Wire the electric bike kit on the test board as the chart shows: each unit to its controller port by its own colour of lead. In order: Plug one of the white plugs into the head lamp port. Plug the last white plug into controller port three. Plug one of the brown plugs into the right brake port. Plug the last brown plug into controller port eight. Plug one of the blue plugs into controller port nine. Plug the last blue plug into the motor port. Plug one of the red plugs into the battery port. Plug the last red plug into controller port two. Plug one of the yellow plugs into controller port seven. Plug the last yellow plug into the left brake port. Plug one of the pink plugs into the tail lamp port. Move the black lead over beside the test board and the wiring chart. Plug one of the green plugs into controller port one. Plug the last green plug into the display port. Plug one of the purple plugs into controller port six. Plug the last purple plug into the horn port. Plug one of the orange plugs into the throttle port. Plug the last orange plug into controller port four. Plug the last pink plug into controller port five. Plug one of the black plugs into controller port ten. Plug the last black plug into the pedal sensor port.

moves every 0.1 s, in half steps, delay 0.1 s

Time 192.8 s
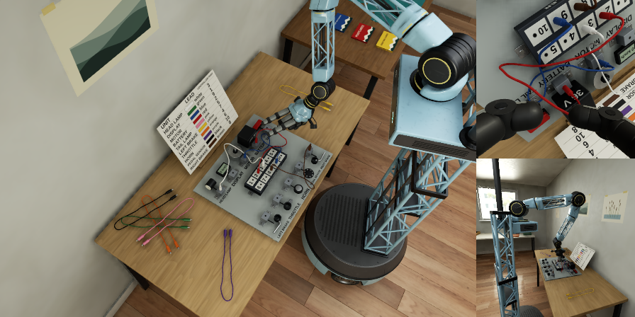C558 R557863522455588490420454460023t500476658i530625657m500522660r470625657e582696573

R534502552486486502500
R534502552486486502500
R533502553488486501500
R532502551489486499500
R530502547490488497500
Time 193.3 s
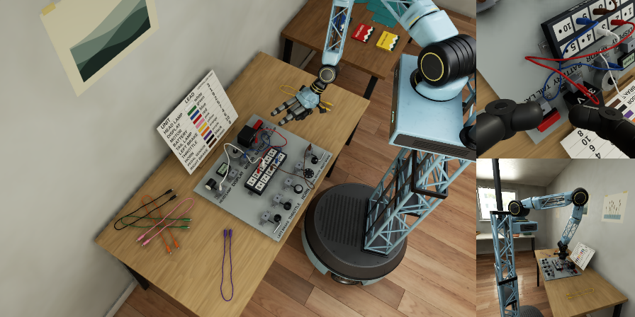C558 R567863535456586474426449456023t500476658i530625657m500522660r470625657e610697593

R530502545491488495500
R530502545491486495500
R532502551491486495500
R539502559491484491500e647544534
R544500566492482489500e616530520
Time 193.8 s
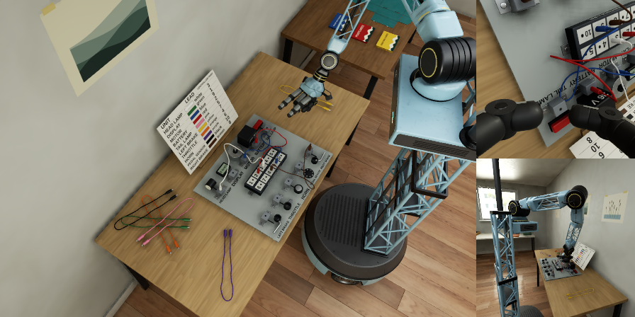C558 R576864547464585462430449450023t500476658i530625657m500522660r470625657e643702605

R546498567491480486500e585518510
R552500577490478484500e563514506
R562500593491474479500e539514502
R568500603490470477500e521516502
R571502605491470475500e499518502
